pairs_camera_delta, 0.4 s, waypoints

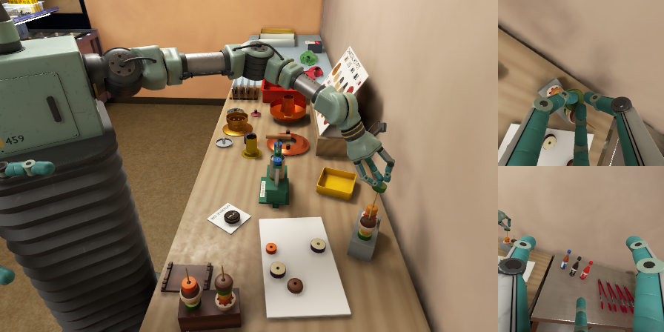R -298 58 377, 98 15 -12, -19 67 -72, 142, tips 0 -82 147, 71 41 147, -71 41 147. L 370 37 891, 56 80 24, 68 -28 -68, 10, tips 0 13 146, 11 -6 146, -11 -7 146. Base. Camera 764, -2 -82 -57

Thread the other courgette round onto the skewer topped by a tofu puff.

R: position x=-1 y=+0 z=+0 rotation rx=+0.0 ry=+0.0 rz=-0.1 | L: position x=+0 y=+6 z=+5 rotation rx=-0.1 ry=+0.1 rz=-0.2 grip=+1 thumb thumb_x=+0 thumb_y=+0 thumb_z=+0 index index_x=+0 index_y=+0 index_z=+0 middle middle_x=+0 middle_y=+0 middle_z=+0 | base forward=+0 left=+0 turn_left=+0.0
